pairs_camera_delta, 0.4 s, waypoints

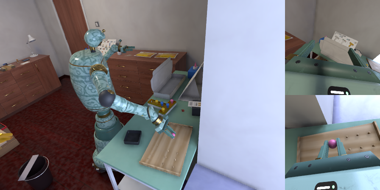R 193 252 1056, 73 68 9, -38 52 -77, 25. L -106 -498 1783, 99 3 -15, -15 47 -87, 110. Base. Camera 882, -13 -85 -52

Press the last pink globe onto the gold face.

R: position x=-9 y=-78 z=+136 rotation rx=-1.4 ry=-10.9 rz=-7.0 grip=-25 | L: position x=+0 y=+0 z=+0 | base forward=+0 left=+0 turn_left=+0.0
